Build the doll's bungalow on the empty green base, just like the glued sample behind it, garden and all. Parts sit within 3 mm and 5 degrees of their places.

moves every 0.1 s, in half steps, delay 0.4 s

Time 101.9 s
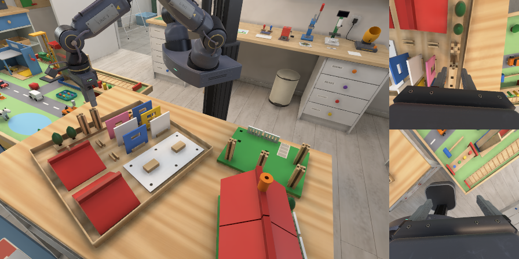C540 R401578553500600500451500587110e454488602 L407615416501600500427500568035e462521460

hold
L504498499
hold
hold
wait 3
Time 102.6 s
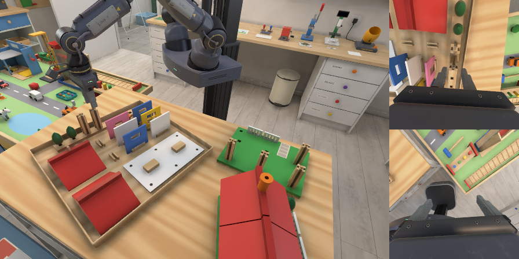C540 R401578553500600500451500587110e454488602 L408615416500600500427500568035e462521459

hold
L502516501
L502532501
L503542499
L501544498
L502536501499500502500
L502524501
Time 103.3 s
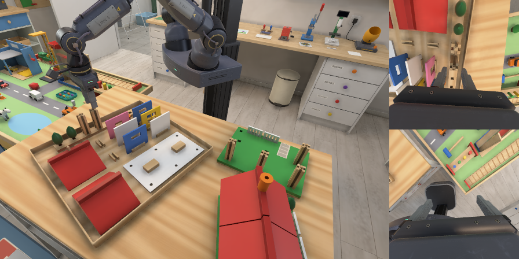C540 R401578553500600500451500587110e454488602 L408617416500600500427500568035e462521459

L502510501
hold
hold
hold
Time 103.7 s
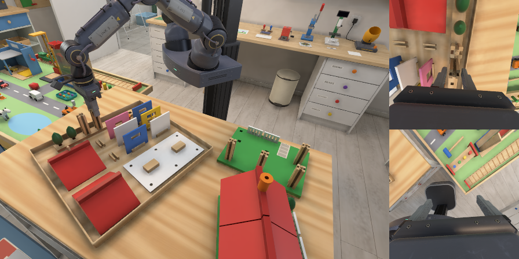C540 R401578553500600500451500587110e454488602 L408626415500600500427500568035e460526458

L502498501500500500465
hold
hold
hold
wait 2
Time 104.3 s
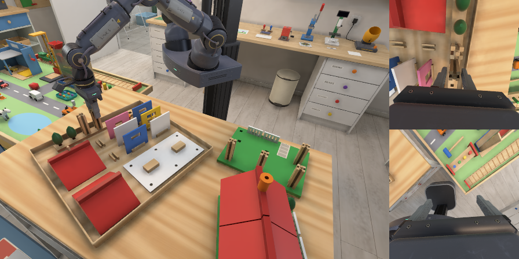C540 R401578553500600500451500587110e454488602 L408627415500600500427500568035e460526457

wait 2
L502480501
L504458501
L518434498
L537422492500498500500
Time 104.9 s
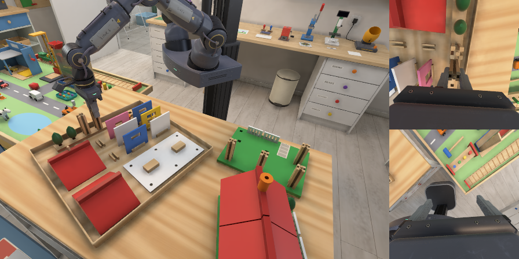C540 R401578553500600500451500587110e454488602 L408627415500600500427500568023e460526457

L562418489
L579424487500498500500
L590434486501496498500
L595446484501496498500
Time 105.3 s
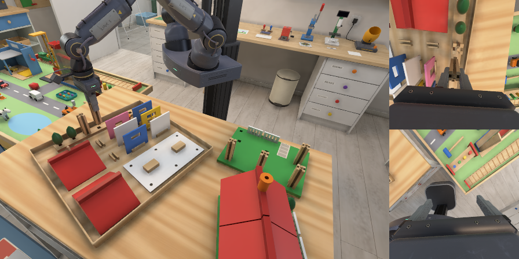C540 R401578553500600500451500587110e454488602 L410617415500600500426500568023e462522458

L602468482500496500500
L611488481500496500500
L613498482501496498500
L613498482501496498500
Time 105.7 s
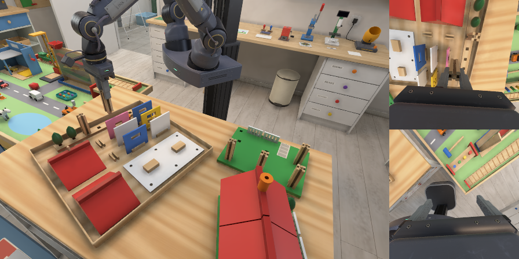C540 R401578553500600500451500587110e454488602 L427602412500600500425500566023e475507460

L613498482500496500500e558476500
L614500480500496500500
L614504480500496500500
L611506481500496500500
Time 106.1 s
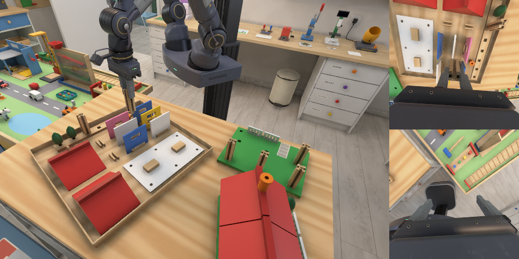C540 R401578553500600500451500587110e454488602 L450600408500600500423500564023e490499459

L613508482500494500500
L611510483
L609512482499496497500
L613512482499496497500
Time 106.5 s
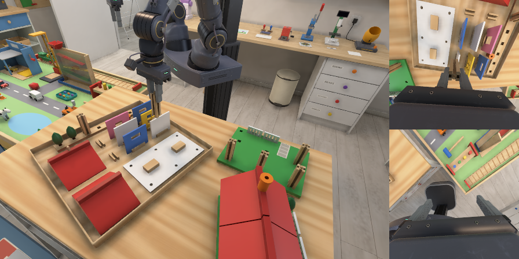C540 R401578553500600500451500587110e454488602 L474600404499600500421499562023e503494458

L609512482500496500500
L611512481500496500500
L613512482500496500500
L611512481500496500500
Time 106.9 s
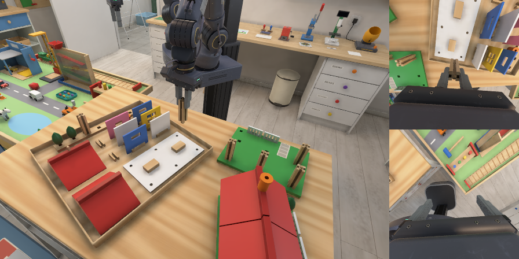C540 R401578553500600500451500587110e454488602 L497603400500600500419500559023e514493457

L611512481500494500500
L607512482
L609512482498496499500
L612512484499496497500
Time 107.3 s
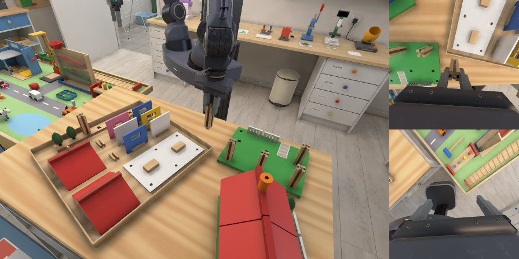C540 R401578553500600500451500587110e454488602 L521606396499600500417499556023e520494454

L611512483501496498500
L609512482500496500500
L602512484498496499500
L595516486498496499500
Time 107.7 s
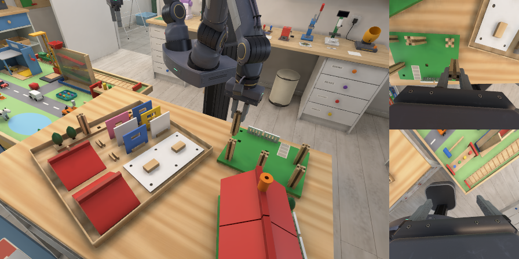C540 R401578553500600500451500587110e454488602 L545609392499600500416499554023e524498447

L567528491
L543542494
L515538499
L504528501
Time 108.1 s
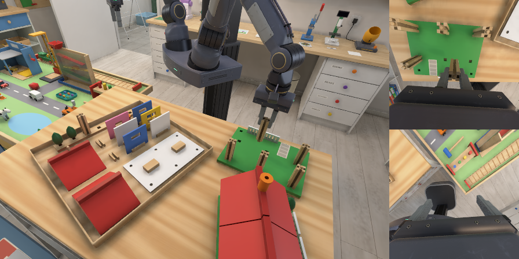C540 R401578553500600500451500587110e454488602 L567612388500600500414500551023e529505438

L499514504
hold
hold
hold
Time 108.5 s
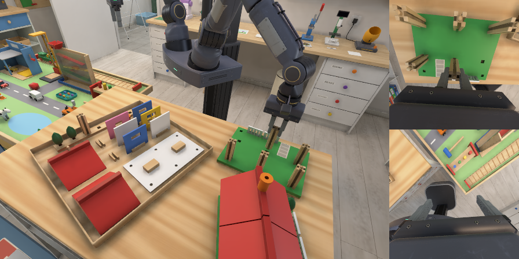C540 R401578553500600500451500587110e454488602 L575620386500600500414500551023e533512431

hold
hold
hold
L499496502
Le492502497
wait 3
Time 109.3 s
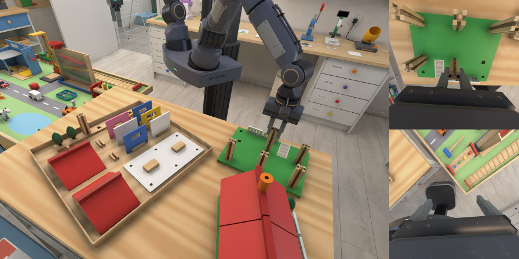C540 R401578553500600500451500587110e454488602 L575621386500600500414500551023e533513431

hold
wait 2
L501504503500498500500
L501510503
L501512503
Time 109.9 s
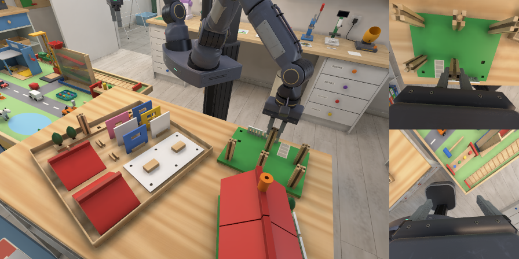C540 R401578553500600500451500587110e454488602 L575621386500600500414500551023e533513430

L501508503
L499506502
L499508502
L501510503
L501512503
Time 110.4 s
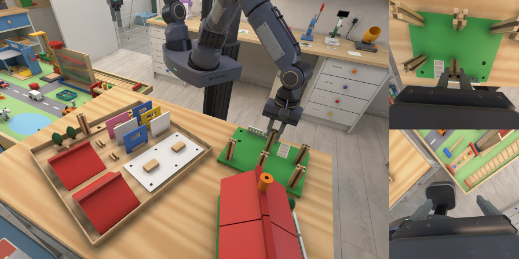C540 R401578553500600500451500587110e454488602 L575623386500600500413500550023e533514429

L501510503
L499508502
hold
hold
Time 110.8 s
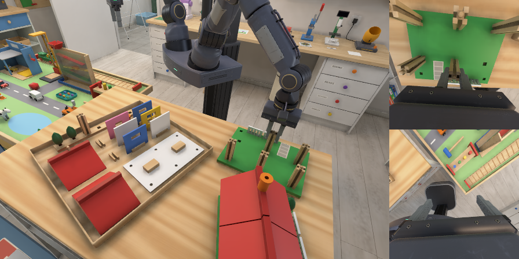C540 R401578553500600500451500587110e454488602 L575625386500600500413500550023e533515429

L499506502500500500500
hold
hold
L500506500500500500512
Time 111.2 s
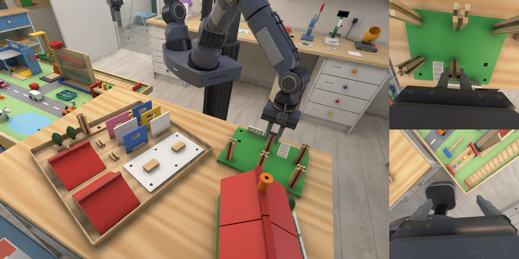C540 R401578553500600500451500587110e454488602 L575626387500600500413500550023e533516428

hold
hold
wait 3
L501496504
hold
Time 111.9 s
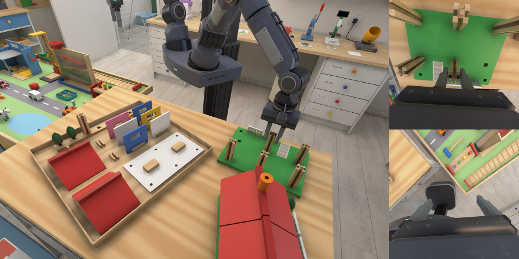C540 R401578553500600500451500587110e454489602 L575627386500600500413500550035e533516428

hold
hold
L502478501
L499454502
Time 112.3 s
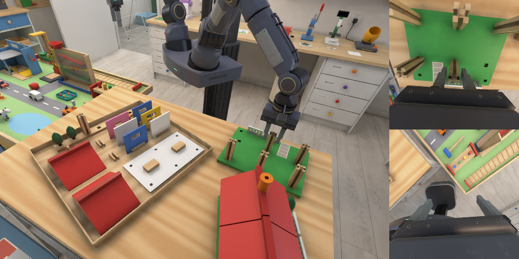C540 R401578553500600500451500587110e454489602 L575627387500600500413500550035e533516428

L497432503
L490422503
L457436508500502500500
L421460512
L395480515500504500500
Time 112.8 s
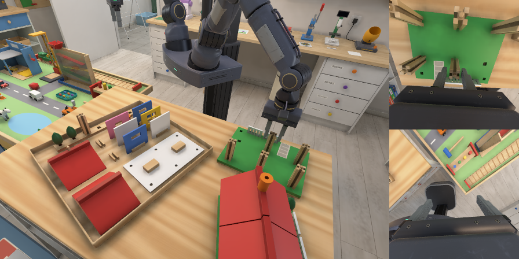C540 R401578553500600500451500587110e454488602 L575623386500600500413500550035e533514430

L388494514500504500500
L386500516502504501500
L386500516502504501500
L386498516500504500500
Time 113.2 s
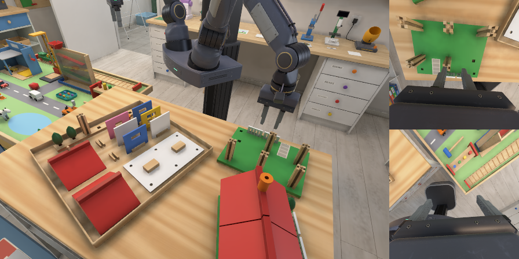C540 R401578553500600500451500587110e454488602 L566610387500600500414500551035e529504439

L388498516500504500500e465488521
L388498516500504500500
L388500514499504502500
L384500515499504502500
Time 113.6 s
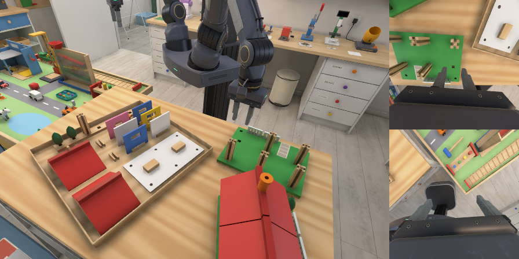C540 R401578553500600500451500587110e454488602 L541610390501600500415500553035e522499446

L386498516500506500500
L388498514
L390498515501504503500
L388500514501504503500
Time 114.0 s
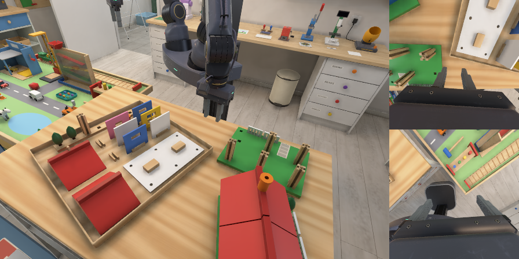C540 R401578553500600500451500587110e454489602 L517609393501600500417501556035e515496450

L388500514500504500500
L386500516500504500500
L388498514499504502500e439520510
L386498514499506502500e436522511
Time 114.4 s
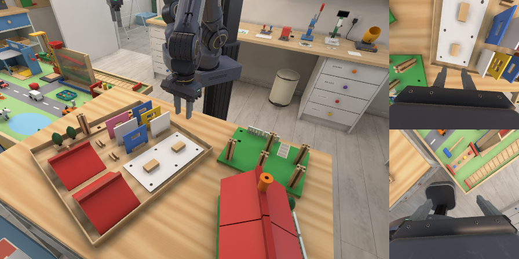C540 R401578553500600500451500587110e454489602 L492609396501600500419500558035e506497451

L386498516
L388498514500504500500
L390500515500504500500
L386500514499504502500
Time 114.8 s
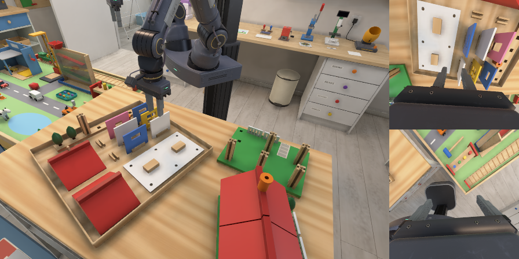C540 R401578553500600500451500587110e454489602 L468610399501600500420500561035e493501453

L386500514499504502500
L386498514501504503500
L388498514502506501500
L393500514
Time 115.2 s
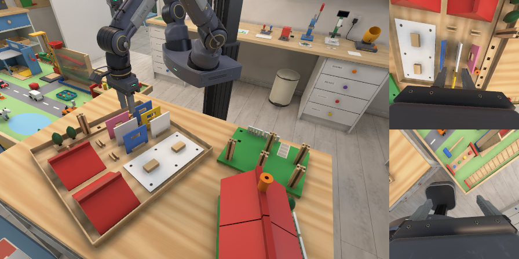C540 R401578553500600500451500587110e454488602 L443610401501600500422501563035e480507455

L402502513499504502500
L420508509
L442516508499502502500
L468524505
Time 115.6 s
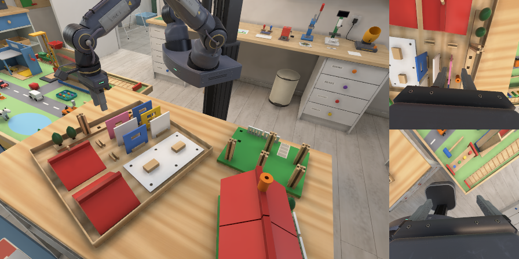C540 R401578553500600500451500587110e454488602 L419610404501600501425500566035e468518455

L489524502
L498514499
hold
hold
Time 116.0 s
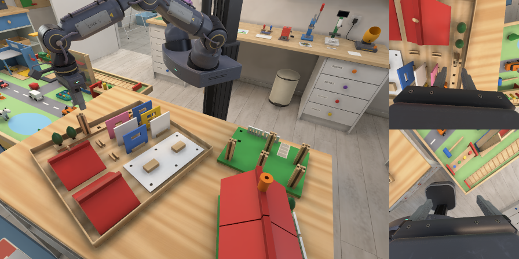C540 R401578553500600500451500587110e454488602 L401612406500600500426500567035e459531454

hold
hold
hold
L504498499
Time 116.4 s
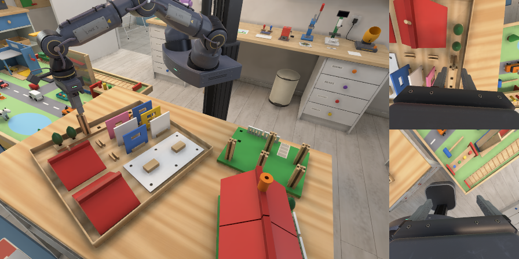C540 R401578553500600500451500587110e454488602 L399615406500600500426500567035e457534454

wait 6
L502516501
L502532501
L504544501500502500500
L504544501
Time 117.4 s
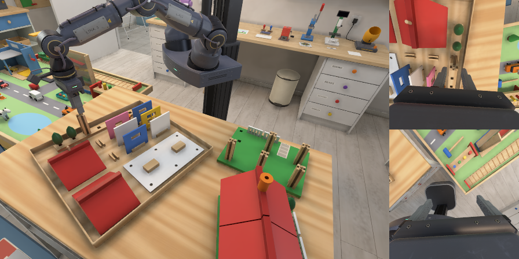C540 R401578553500600500451500587110e454488602 L399615406500600500426500567035e457534454

L502538501
L502524501
L502512501
L502502501
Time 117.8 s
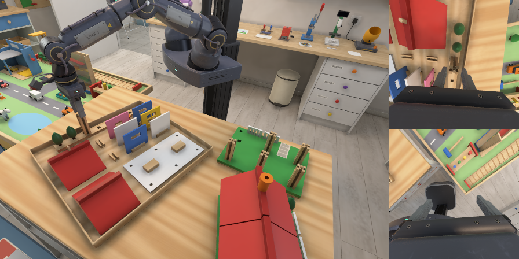C540 R401578553500600500451500587110e454488602 L399621406500600500426500568035e456536453

L502498501498500499500
hold
L501498503500500500465
hold
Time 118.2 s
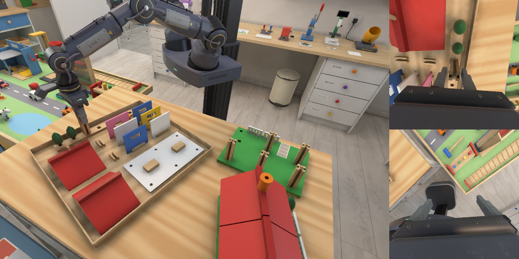C540 R401578553500600500451500587110e454488602 L399627406500600500427500568035e456539453

L502498501
hold
hold
hold
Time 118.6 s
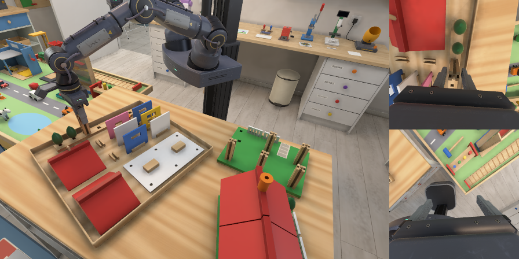C540 R401578553500600500451500587110e454488602 L399627406500600500427500568035e455539453

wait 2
L502480501
L504458499
L519438501e512458513
L539426499500498500500
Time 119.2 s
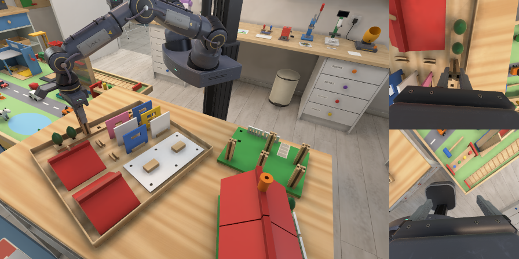C540 R401578553500600500451500587110e454488602 L399627406500600500427500568023e455539453

L560424499
L580428497500496500500
L589434496500496500500
L593438496501496498500
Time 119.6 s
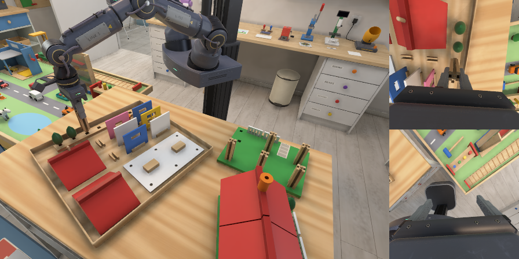C540 R401578553500600500451500587110e454488602 L401620406500600500427500568023e457534454

L599462498501496498500
L608484497500496500500
L608496497500496500500
L610498496501496498500
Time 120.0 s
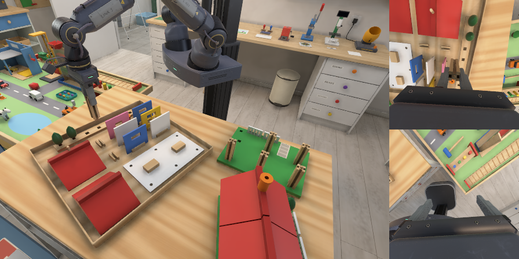C540 R401578553500600500451500587110e454488602 L416604406500600500425500566023e468516457

L610500498501496498500
L610500496500494500500e558470504
L610498496500494500500
L612498496
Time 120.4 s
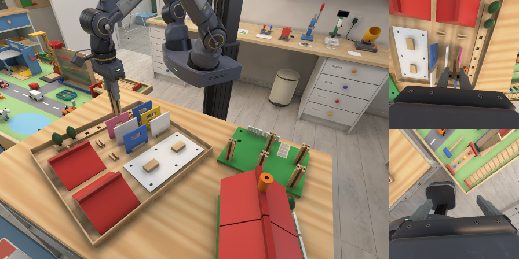C540 R401578553500600500451500587110e454488602 L438600405500600500423500564023e482503458

L612504496501496498500
L610510496501494498500
L610514496500494500500
L610516498500496500500
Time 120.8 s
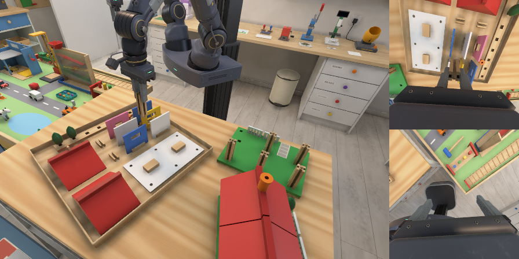C540 R401578553500600500451500587110e454489602 L461600404500600500421500561023e495496459

L610516498500496500500
L608516497500496500500
L608516497500496500500
L610516498501494498500
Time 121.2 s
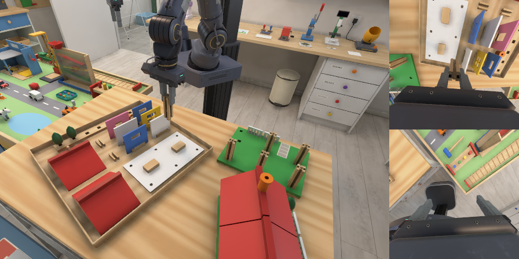C540 R401578553500600500451500587110e454489602 L484602403500600500419500558023e508493458

L608514495
L610516496500496500500
L608516497500496500500
L610516498498494499500
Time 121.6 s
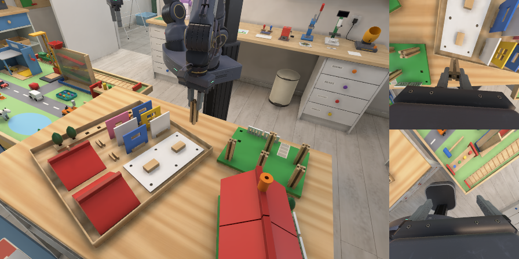C540 R401578553500600500451500587110e454489602 L508606402500600500417499556023e517492457

L601516499
L588520498501496498500
L563532497
L536542500500498500500
